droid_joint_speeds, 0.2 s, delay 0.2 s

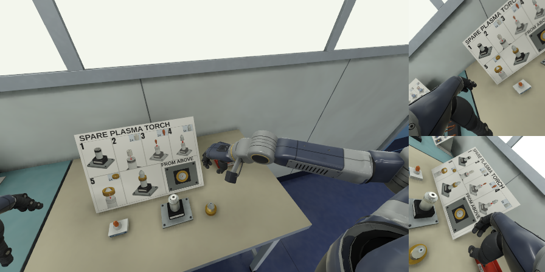R joints 65 89 -96 114 66 -41 18, 487 -165 143, 20 1 -98, 76 63 16, 28, tips 15 25 124, 24 68 125, 6 68 125, -10 40 66, -21 39 60. L joints 84 61 -53 126 66 -101 21, 378 333 213, 0 0 -100, -100 0 0, 96, tips 15 12 123, 21 -106 124, 4 -106 125, -13 -107 122, -28 -104 102. Torso joints 540. Base. Camera 115 -23 613, 75 -21 -63, -27 -96 0

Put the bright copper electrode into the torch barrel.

[-0.73, 0.04, 0.07, 0.02, -0.20, -0.32, 0.59, 0.71, 0.000, 0.000, 0.000, 0.000, 0.000, 0.000, 0.000, 0.000, 0.000, 0.000, 0.000, 0.000, 0.000, 0.000, 0.000, 0.00, 0.01, 0.01, 0.00, 0.01, 0.00, 0.00, 0.00, 0.000, 0.000, 0.000, 0.000, 0.000, 0.000, 0.000, 0.000, 0.000, 0.000, 0.000, 0.000, 0.000, 0.000, 0.000, -0.002, 0.000, 0.000, 0.00]
